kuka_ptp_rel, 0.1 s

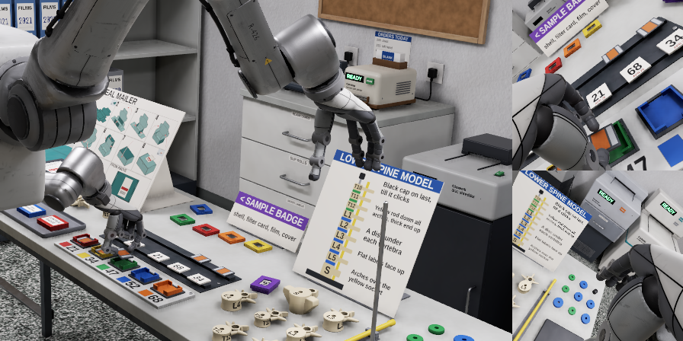R joints 4 139 -22 138 71 -19 68, 487 -427 401, 0 0 -100, 100 0 0, 104, tips 9 -10 133, 25 112 135, 7 113 135, -11 113 131. L joints 14 45 -58 129 2 -83 73, 454 192 41, -6 1 -100, -100 -4 6, 14, tips 16 -30 122, 18 -72 124, 7 -49 67, -11 -46 60. Torso joints 812. Base. Camera -470 -1332 782, 62 73 -29, 77 -64 5

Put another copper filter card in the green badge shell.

L: GRIP(0.0)
